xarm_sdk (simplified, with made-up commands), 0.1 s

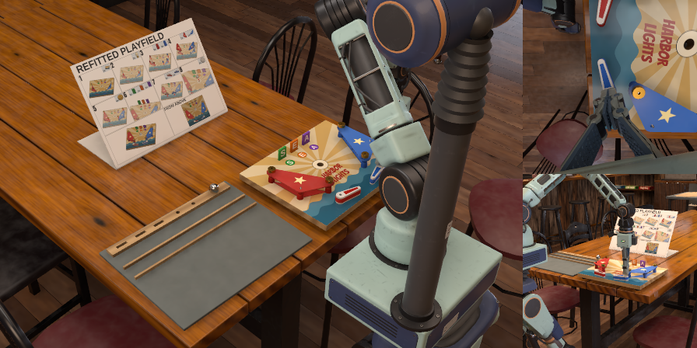R 340 -366 79, 0 0 -100, 96 27 0, 0. Base. Camera -446 907 1154, 55 -57 -61, -72 -69 0
arm.set_servo_cartesian([340.1, -366.4, 78.6, -179.9, -0.3, 105.9])
arm.set_gripper_position(0)
base.move(0.0, 0.0, 0.0)

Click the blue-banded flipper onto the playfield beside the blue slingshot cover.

arm.set_servo_cartesian([340.1, -366.4, 75.6, -179.9, -0.3, 105.9])
base.move(-0.1, 0.1, 0.0)
